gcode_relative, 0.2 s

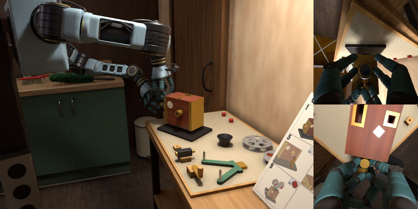R 496 -121 144, 8 -15 -99, -90 -43 -1, 16, tips 20 -17 131, 19 15 131, -19 7 129, -19 -7 129. L 494 -88 85, 17 -75 -64, 97 23 0, 36, tips 19 26 131, 19 -26 131, -19 -26 131, -19 27 131. Base. Camera -81 -1028 456, 48 82 -31, 85 -52 -5

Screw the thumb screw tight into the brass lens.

T1 G91 G1 X-0.3 Y-0.5 Z0.0 A0.1 B-0.1 C1.6 S1.9
T1 M100 (thumb) 0.2 -0.9 0.2
T1 M100 (index) 0.0 1.3 0.9
T1 M100 (middle) 0.0 1.7 0.6
T1 M100 (ring) 0.0 -2.1 0.1
T2 G91 G1 X0.1 Y-0.6 Z-0.1 A0.0 B0.0 C0.0 S36.2
